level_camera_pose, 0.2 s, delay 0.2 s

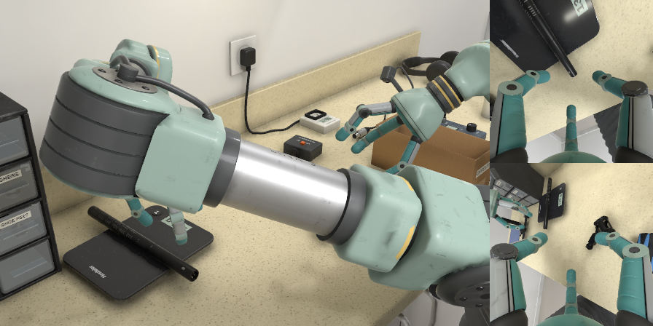R 194 437 818, -78 63 -3, 62 77 17, 83, tips 0 -49 146, 43 24 146, -43 25 146. L -109 478 683, 12 99 3, 67 -11 74, 75, tips 0 45 147, 39 -23 147, -40 -23 146. Camera 1514, 0 49 87, 100 0 0
R548609454422563497562577517083t500500500i500500500m500500500 L473620421512599503567489574075t500500500i500500500m500500500

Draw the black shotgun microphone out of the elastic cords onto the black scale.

done
